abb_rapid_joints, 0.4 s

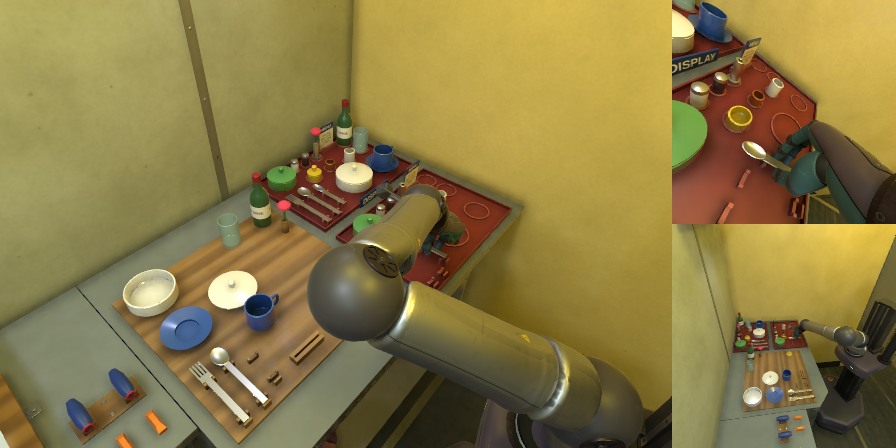R joints -18 59 -79 116 45 32 32, 324 -354 31, 1 -4 -100, -32 -95 3, 7, tips 15 34 124, 24 56 126, 6 57 125, -10 43 56, -22 42 51. Torso joints 587. Base. Camera 256 357 707, 29 -69 -67, -92 -40 1
MoveAbsJ [-17.6,58.8,-79.2,116.0,45.3,32.0,31.6], vmax, fine, tool0;
g_MoveTo 7.2;
Set_thumb [15.2,34.0,124.3];
Set_index [24.0,55.8,126.1];
Set_middle [6.0,56.6,125.2];
Set_ring [-10.0,42.8,55.5];
Set_little [-21.8,41.6,50.6];
Set_torso [587.5];
Set_base [0.0,0.0,0.0];

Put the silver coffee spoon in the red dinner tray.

MoveAbsJ [-17.3,61.5,-80.2,114.8,46.1,34.9,33.0], vmax, fine, tool0;
g_MoveTo 0.0;
Set_thumb [17.5,48.1,120.1];
Set_index [22.0,47.4,123.1];
Set_middle [5.6,50.9,122.5];
Set_ring [-10.3,42.7,55.6];
Set_little [-21.3,41.2,51.0];
